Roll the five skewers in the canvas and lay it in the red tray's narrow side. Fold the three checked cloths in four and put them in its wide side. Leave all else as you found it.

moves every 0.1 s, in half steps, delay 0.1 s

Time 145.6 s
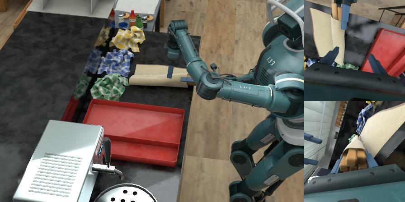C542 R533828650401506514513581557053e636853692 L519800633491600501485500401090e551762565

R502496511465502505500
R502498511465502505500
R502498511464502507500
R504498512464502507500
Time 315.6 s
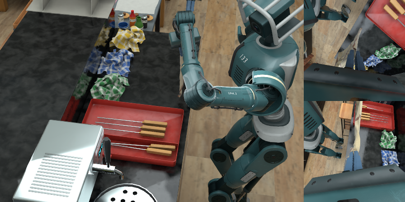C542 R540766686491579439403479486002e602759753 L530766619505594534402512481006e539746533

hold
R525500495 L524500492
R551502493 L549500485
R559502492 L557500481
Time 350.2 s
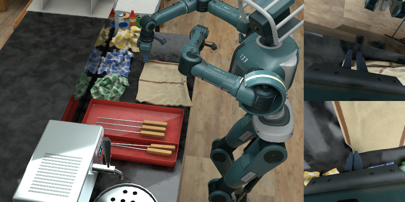C542 R492836696497600501485500401002e560770731 L546836685486599507486505401014e537771608

R489500502 L516502498502500497500
R489500502501500503500 L514502500503500495500
R489500502 L513500499502502494500
R489500502501500503500 L513500499501502496500
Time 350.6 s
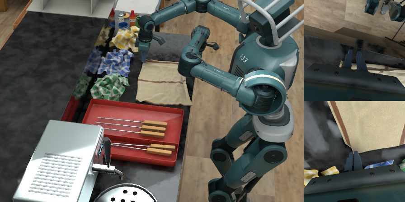C542 R489836696495600501486500401002e559770730 L549836684490599508486507401014e536771608

R490500500 L514502497502500497500
R492500502501500503500 L514502497503500495500
R491502503 L511502498502500494500
R491502503501500503500 L510500500501500496500
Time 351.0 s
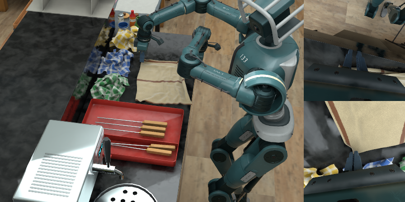C542 R487836697493600501486500401002e558771729 L552836684493599510485509401014e536772607

R492500502 L510500500502500497500
R494500501501500503500 L510500500503500495500
hold
hold
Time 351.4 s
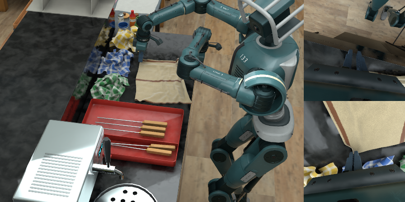C542 R486836697491600501486500401002e558771728 L554836684496599512486511402014e535773606

hold
L499486497497500501508
L499472494497500501516
L497470493
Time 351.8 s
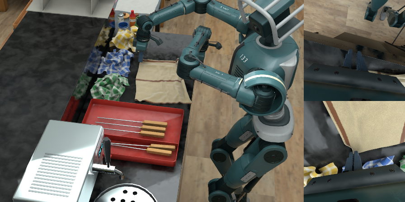C542 R486836697491600501486500401002e558771729 L554834683496599511486510402019e535773606

L494472491497500501518
L487476487496500499500
L482478483494500498514
L473478479492500497500
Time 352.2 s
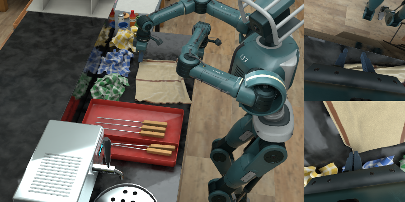C542 R486836697491600501486500401002e558771729 L552828681496600508486508401045e535770604

L462480477492500497514
L453482473495500497500
L445484470495500497514
L436486466494500498500e487488469
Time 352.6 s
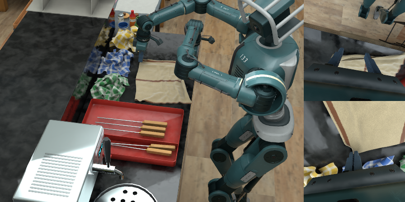C542 R486836697491600501486500401002e558771729 L543824675499600504486504401068e532768600

L436490466494500498500
L460494477496500499500
hold
L500500500
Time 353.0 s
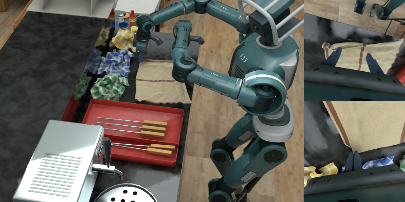C542 R486836697491600501486500401002e558771729 L533822669500600500485500401075e530767594

hold
hold
R498500496 B499499500
R497500493 B499497500
R498500489 B500494500
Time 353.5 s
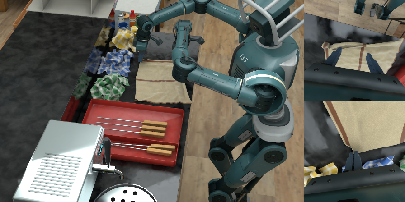C542 R486836697491600501486500401002e558771728 L533822669500600500485500401075e530767594

R497502483 B500492500
R496502481 L499500502 B500490500
R496500478 B500488500
R495500475 B500487500
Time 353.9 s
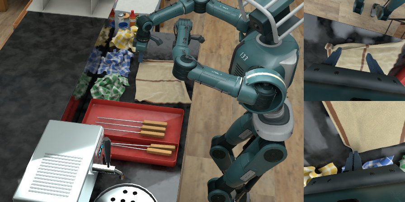C542 R486836697491600502486500401002e557771730 L533822673500600500485500401075e531767598

R495502472 B500486500
R494500469 B499485500
R493500468 B499485500
R494500469 B500485500
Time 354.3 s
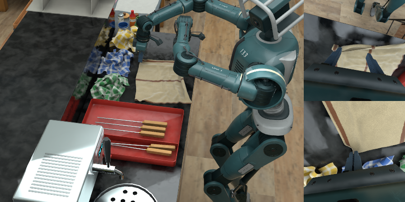C542 R485836697491600502486500401002e555771733 L534822679500600500485500401075e532767604

R494500469 B500485500
R495502472e490496483 B500486500
R495500475e491496484 B499487500
R494500477e493498486 B499488500
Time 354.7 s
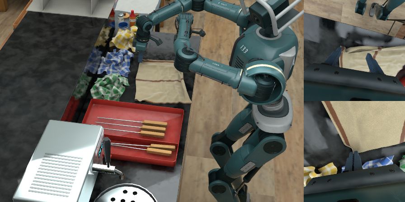C542 R485836697491600501486500401002e554771735 L535822685500600500485500401075e533766610

R495502479e493498486 B500490500
R497500483 B500492500
R496500488 B500494500
R498500492 B500496500
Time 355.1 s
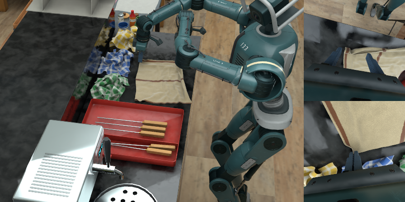C542 R485836697491600501486500401002e553771736 L536822689500600500485500401075e534767615

hold
hold
R501500498
hold
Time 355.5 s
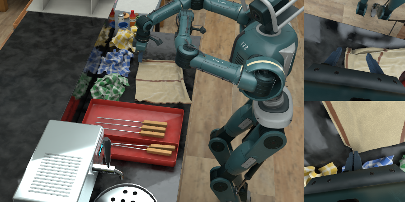C542 R485836697491600501486500401002e553771737 L536822691500600500485500401075e534767616

hold
L497500491500516500496
L495500479500530500500
L494502474500534500495
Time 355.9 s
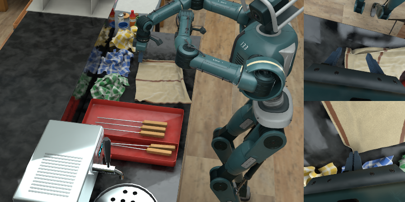C542 R485836696491600501486500401002e553771737 L536822690500600500481500402075e533767615

L492502476500536500495
L493502478498536499500
L495502479498534499495
L496502481500534500500
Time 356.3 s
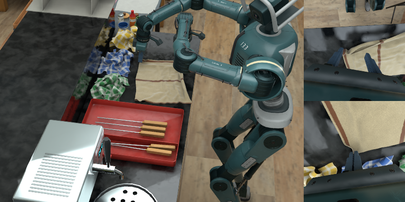C542 R485836696491600501486500401002e553771737 L535822684500600500455500411066e532768609

L495504479500536500495
L495504482500536500500
L496504485498534499495e497496486
L496504485498534499500
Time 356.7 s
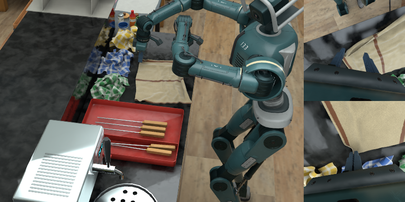C542 R485836696491600501486500401002e553771737 L534823680500600501433500426056e530769605

L495504487500536500495
L496506488500536500500
L498506492500534500495
L497506493500534500500
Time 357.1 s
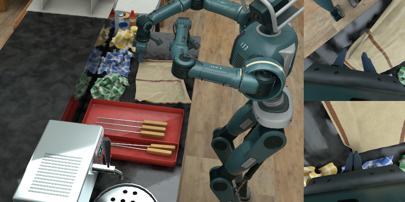C542 R485836696491600501486500401002e553771737 L533824677500600500415500447046e530769602

L497506493499534502495
L499506494499534502500
L499506497498532499500
L500508500498520499500
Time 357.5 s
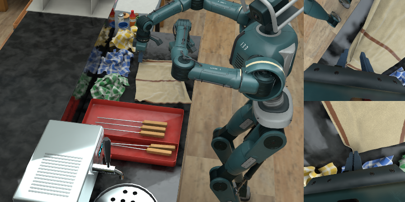C542 R485836696491600501486500401002e553771737 L532825676499600500404499471036e529771601

L500512500
L500514500
L500516500
L500518500
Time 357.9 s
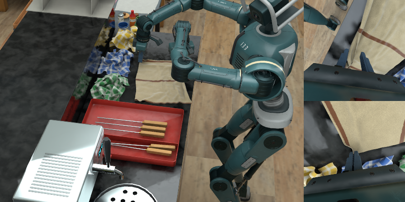C542 R485836696491600501486500401002e553771737 L532828676500600500402500480036e529772601

L500520500
L500520500
L500520500
L500514500
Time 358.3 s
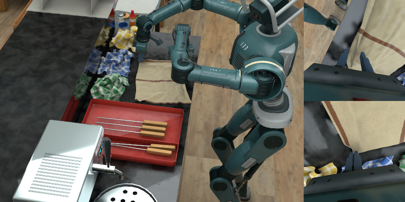C542 R485836696491600501486500401002e553771737 L532832676500600500402500479036e529775601

hold
hold
hold
L500498500500500500495
hold
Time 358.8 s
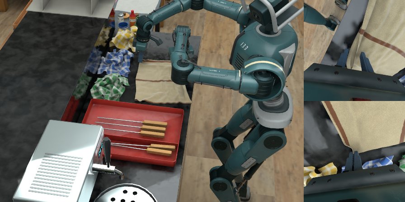C542 R485836696491600501486500401002e553771737 L532834676500600500402500479036e529776601

hold
hold
L500500500500500500495
L500498500
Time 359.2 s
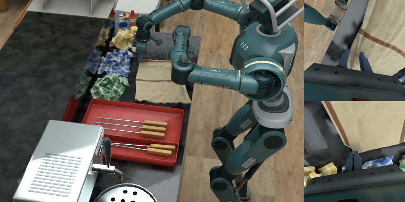C542 R485836696491600501486500401002e553771737 L532833676500600500402500479027e529775601

L500498500500500500495
hold
hold
hold
L500500500500500500495
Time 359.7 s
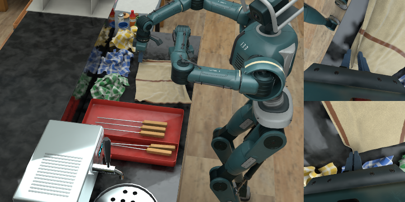C542 R485836696491600501486500401002e553771737 L532833676500600500402500479021e529775601

hold
L500500500500500500497
hold
hold
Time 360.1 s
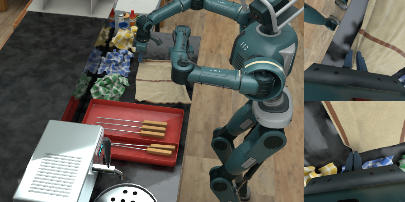C542 R485836696491600501486500401002e553771737 L532833676500600500402500479013e529775601

hold
L500500500500500500496
hold
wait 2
L500500500500500500497
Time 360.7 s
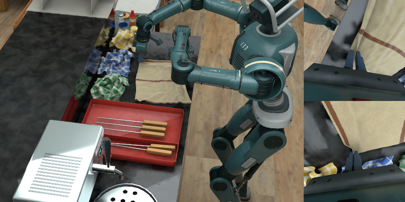C542 R485836696491600501486500401002e553771737 L532833676500600500402500479008e529775601

hold
L500500500500500500497
hold
hold
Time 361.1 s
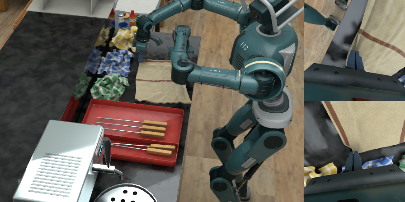C542 R485836696491600501486500401002e553771737 L532833676500600500402500479002e529775601

L500500500500500500504
hold
hold
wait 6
L507498497503504507500e499488494
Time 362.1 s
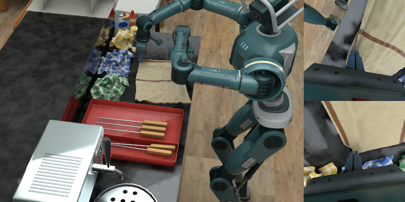C542 R485836696491600501486500401002e553771737 L532833676500600500402500479002e529775601

L512498493505506513500
L516498491507506514500
L516500491507506514500
L514500493506506516500
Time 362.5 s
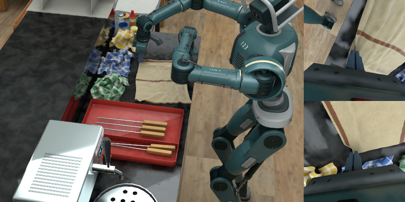C542 R485836696491600501486500401002e553770737 L535833674490599504402491483002e529773599

L514500493506506516500
L513498495506506516500
L512500493507504514500
L513500492505504513500
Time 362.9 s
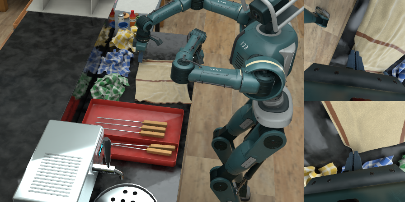C542 R485836696491600501486500401002e553770737 L538832673479597508403481486002e529771597

L514500493504506512500
L513502495504504512500
L513504495504504512500
L512504493504504512500e502488504
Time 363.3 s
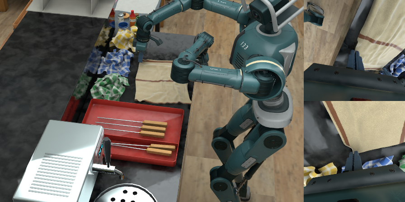C542 R485836696491600501486500401002e553770737 L541833672469594513405470489002e529770596

L511504495504504512500
L511506495503504514500
L511506495503504514500
L511508495503504514500
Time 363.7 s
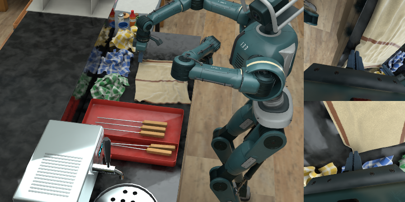C542 R485836696491600501486500401002e553771737 L544834671460590517408461491002e529768598

L509508494504504512500
L507504497503504507500
hold
L500500500500500500500
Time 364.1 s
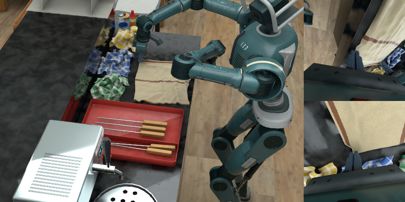C542 R485836696491600501486500401002e553771737 L545835670454587520411455492002e529768599

hold
hold
hold
hold
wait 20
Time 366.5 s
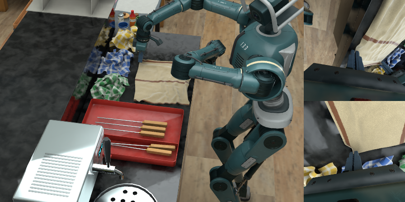C542 R485836696491600501486500401002e553771737 L545835670454587520411455492002e529768599

hold
hold
hold
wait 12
L504502493502500504500
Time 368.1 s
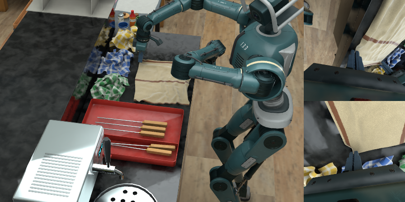C542 R485836696491600501486500401002e553771737 L545835670454587520411455492002e529768599

L511504488503500507500
L512504486504500508500
L511506488504500508500
L510506490503500507500
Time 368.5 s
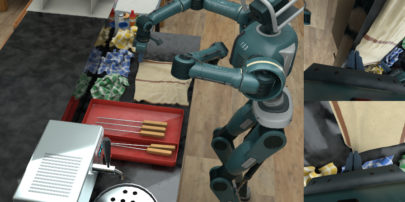C542 R485836696491600501486500401002e553771737 L547835669450584522413451491002e529769600

L511508488500500507500
L508508488501500506500
L507508490499500504500
hold
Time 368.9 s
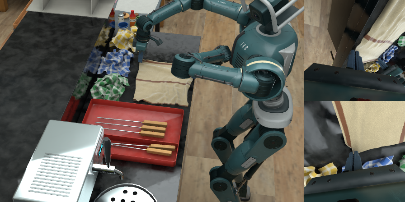C542 R485836697491600501486500401002e553771737 L548835668444579525417445489002e530769601

hold
L499504497500500500500
hold
hold
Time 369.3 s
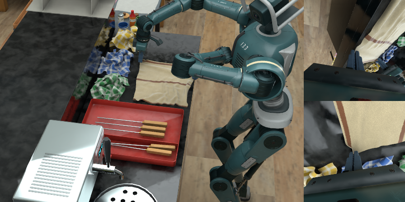C542 R486836696491600501486500401002e553771737 L549835667443578525418444489002e530769602

L496504499
L490504500
L486504503
L483504503
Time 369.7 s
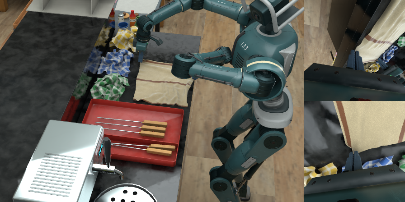C542 R486836696491600501486500401002e553771737 L549835667444579525417445490002e530769602

hold
hold
R498502503500500500509 L482504502501498503510
R498500506500500500520 L482504502501498503514
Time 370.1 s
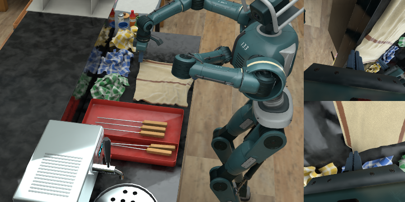C542 R486836696491600501486500401003e553771737 L548835667445580525417445490002e530769601

R498500506 L486506503
R500500507
hold
hold
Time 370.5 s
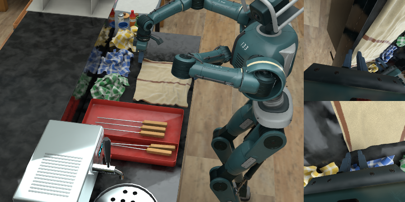C542 R486835698491600502486500401022e553771738 L547834667444579524418444489015e529768601

R497502501
hold
hold
hold
R497504501
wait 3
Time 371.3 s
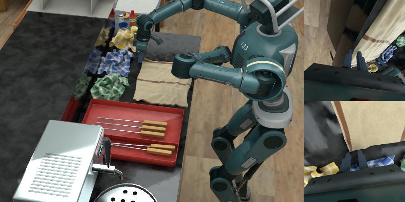C542 R486836698491600502486500401022e553771738 L547834667443579524418444489015e530768601

R498484503500500500504 L507498500500500500506
R499466504500500500508 L519486496500500500510
R501460506 L523474494
R502462504 L518470491500498500507
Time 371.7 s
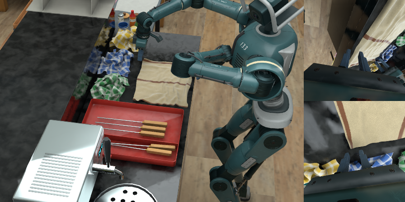C542 R485831698491600502486500401030e554769738 L550832666444579524418444490025e530768602

R501468506 L506470485504488491500
R503474507 L496470478508480481508
R504474508 L489468466509476477500
R505474506501500503503 L483466457508474474507e497490423
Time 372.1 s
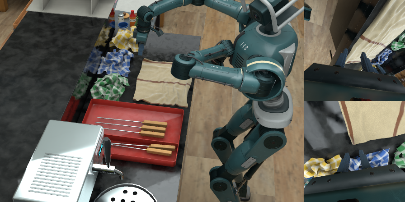C542 R486824700491600502486500401030e555766739 L551826662449583522414453479040e529766597

R508474506 L478466447508472474500e498494404
R510476507 L474468439508474474507e508500396
R513478506 L470470434508474474500
R514478507501500503500 L467470431507474476508
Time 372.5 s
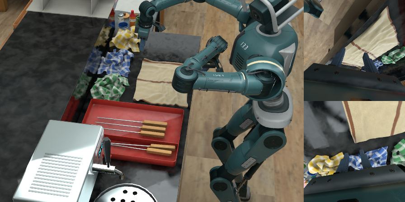C542 R488819701490599502486500401033e557763741 L546818649462591519413472459054e530765577

R516476508e518478517 L467474431507474476500
R519476508e516482516 L465478430509474477507
R522478507500500500500e518490520 L466486433509474477500
R523480509499500502503e516488518 L465492438507474476504
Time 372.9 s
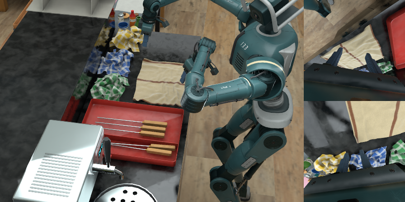C542 R492813703488599502485500401033e560760745 L538813633476595519420491441070e537767552

R525480510e520490521 L463496441502474482500
R525480510502500501500 L460500441498474489503
R527482511502500501500 L460502441494474491500
R529484510 L458504440493474493503
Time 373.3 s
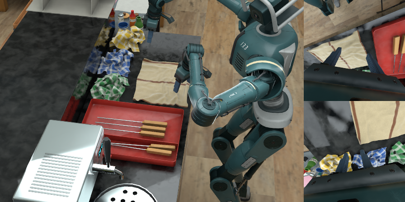C542 R497809705487599502486500401036e564758749 L530812620484597516433502426077e546770538

R531484511499500502500 L456506441493474493500
R534486511 L453506441494474491504
R535488512502500501500 L453508441494474491500
R537488510502500501503 L450510442496474492500
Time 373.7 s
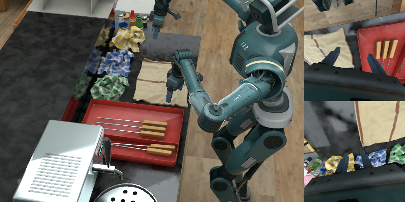C542 R504805708485599502486500401036e569757755 L521813606489599509449503414084e551772532

R537490510 L448514441495474494500
R540492513499500502500 L447516440495474494506
R541492514 L447518442496474492500
R543494512e535496524 L444522443494474491503e502500501
